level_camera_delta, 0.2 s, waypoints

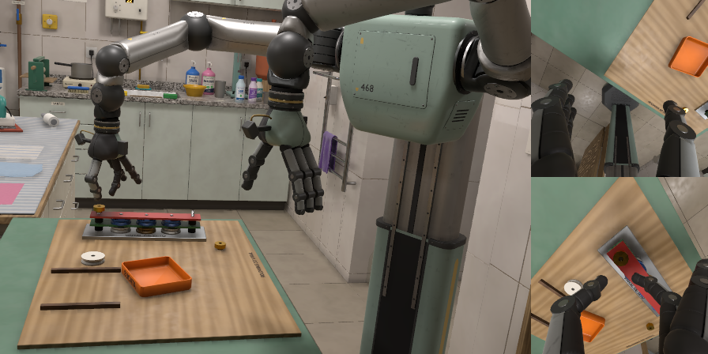R -355 403 1332, 0 100 0, 40 0 92, 35, tips 0 -27 145, 23 102 130, 0 26 146, -23 103 129. L 44 264 956, 0 100 0, -71 0 71, 126, tips 0 76 145, 23 -74 147, 0 -74 147, -23 -74 147. Base. Camera 527, 2 24 97, 100 -9 0

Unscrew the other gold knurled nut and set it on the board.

R497499501500555500502t500499500i500500500m500500500r500500499 L500500500500500500500 B500500500
